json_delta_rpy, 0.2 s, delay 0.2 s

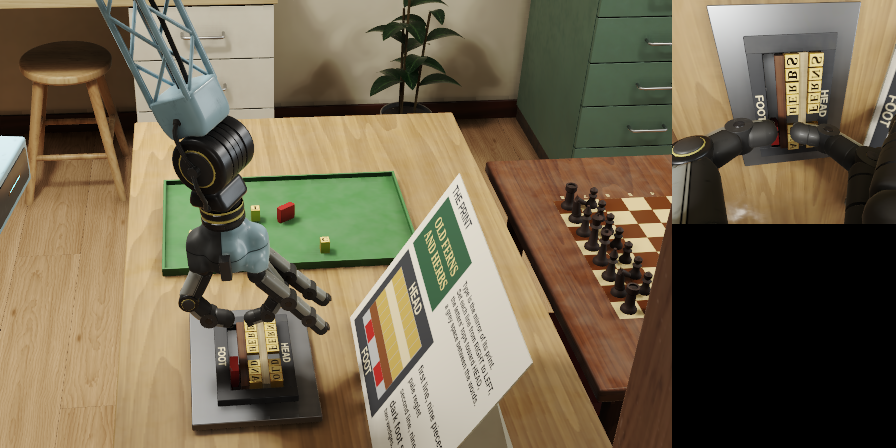R 552 -69 86, 10 0 -99, 99 7 10, 12, tips 0 -19 157, 30 121 160, 0 17 160, -30 116 164. Camera 698 -1245 1030, -1 84 -55, 100 3 3

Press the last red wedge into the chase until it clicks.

{"arm": {"position": {"x": 4.0, "y": 46.9, "z": 0.0}, "rotation": {"roll": -0.2, "pitch": 0.0, "yaw": -5.6}, "index": {"index_x": 0.0, "index_y": -1.4, "index_z": 0.5}, "ring": {"ring_x": 0.0, "ring_y": 1.2, "ring_z": -1.2}}}
